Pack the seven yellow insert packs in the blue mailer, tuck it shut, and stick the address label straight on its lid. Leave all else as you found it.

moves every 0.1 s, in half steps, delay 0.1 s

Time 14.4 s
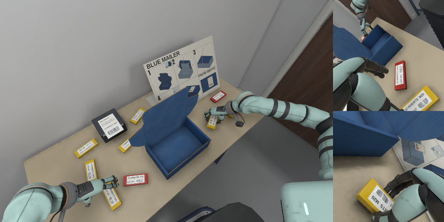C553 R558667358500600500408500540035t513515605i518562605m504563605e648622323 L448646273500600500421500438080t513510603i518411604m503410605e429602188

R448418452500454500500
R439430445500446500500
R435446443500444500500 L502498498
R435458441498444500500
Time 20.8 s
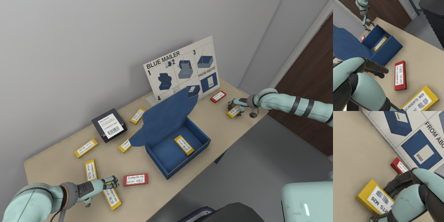C553 R590672376500600500437500578040t513510605i518563605m504562606e661613313 L448646273500600500421500438080t513510603i518411604m503410605e429602188

Rt499500500i500494500m500499500
Rt500506499i500497499m500498499
Rt500513498i499494498m500496498
Rt501520497i499491497m500494498
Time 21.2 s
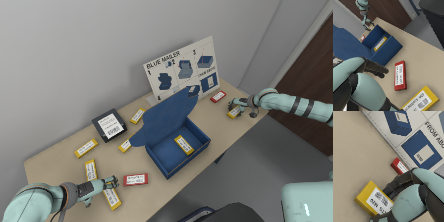C553 R590672376500600500437500578037t513510605i518559606m504559606e662613313 L448646273500600500421500438080t513510603i518411604m503410605e429602188

R500492498t501518497m500494498
R498466496t501519497i500489497m500492498
R491438491502496500500
R464426471502480500500
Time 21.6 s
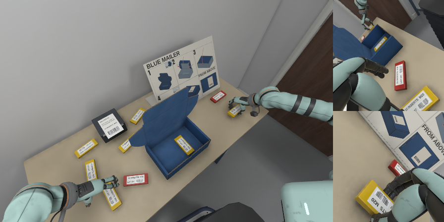C553 R590668376500600500437500578035t513511604i518559605m503559606e662611313 L448646273500600500421500438080t513510603i518411604m503410605e429602188

R434428449500464500500
R413436435498454500500
R404446427498448500500
R400452426500446500500
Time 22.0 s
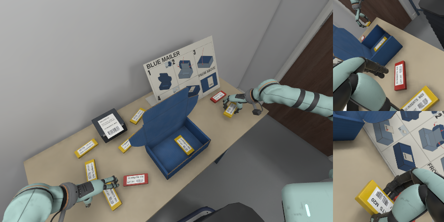C553 R574654364500600500418500557035t513511605i518558605m503559606e659608315 L448646273500600500421500438080t513510603i518411604m503410605e429602188

R400456426500446502500
R400462424498444502500
R398470422498444500500
R395480420500442500500
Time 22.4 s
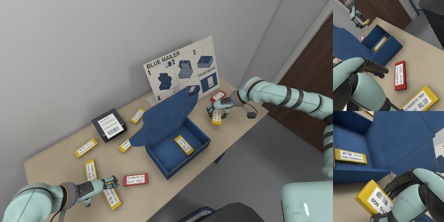C553 R552646348500600500402500519035t513511605i518558605m503559606e647612324 L448646273500600500421500438080t513510603i518411604m503410605e428602188

R395488420500442502500
R395494420500444502500
R396496422500444502500
R398498422498444502500
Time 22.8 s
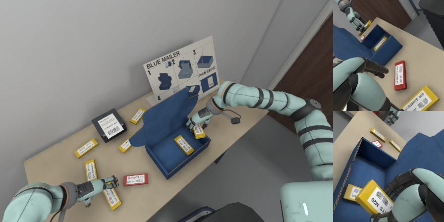C553 R528644331500600500403500475035t513511605i518558605m503559606e624616334 L448646273500600500421500438080t513510603i518411604m503410605e429602188

R402508423500446500500
R421542438500458502500
R444578456500470502500
R474600478500484502500
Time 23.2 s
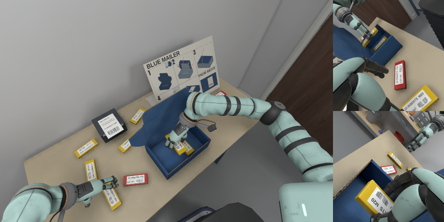C553 R508651316501600500419500442035t513511605i518558605m503559606e599621335 L447646273500600500421500438080t513510603i518411604m503410605e429602188

R496602494
R506574500
R506540500
R502518500
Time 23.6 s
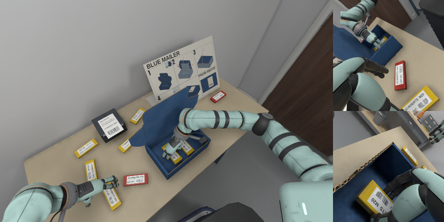C553 R506670314500600500421500438035t513511605i518558605m503559606e595635331 L448646273500600500421500438080t513510603i518411604m503410605e429602188

hold
hold
R504496500
hold
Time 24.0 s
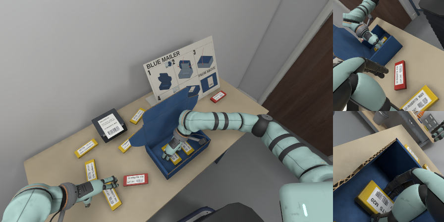C553 R506672314500600500421500439035t513511605i518558605m503559606e595636331 L447646273500600500421500438080t513510603i518411604m503410605e429602188

hold
R504496500
R506496500
hold
hold
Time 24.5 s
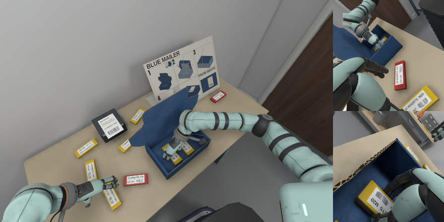C553 R506671315500600500421500439035t513511605i518558605m503559606e596636331 L448646273500600500421500438080t513510603i518411604m503410605e429602188

hold
Rt501509499i499495499m500496499 L504518500t500495501i500505501m500505500
Rt499500500i500499500m500499500 L504542500
R502494500t500499500i500501500m500501500 L504566500i500505501m500505500
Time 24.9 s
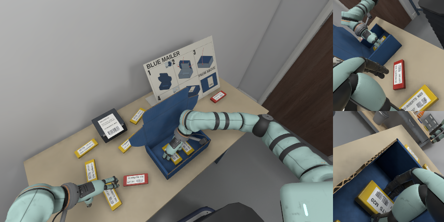C553 R507671315500600500421500439036t513511605i518559605m503559606e596636331 L448649273500600500421500438080t513508604i518414605m503413605e428603188

R502488500t500499500i500502500m500502500 L504580502t500494500i500505500m500505500
R502468498t500499500i500503500m500503500 L504576502t500494500i500505500m500505500
R504442498t500498500i500503500m500503500 L504562500t500495500i500504500m500505500
R504410500t500493500i500510500m500512499 L504546500t500495500i500504500m500505500
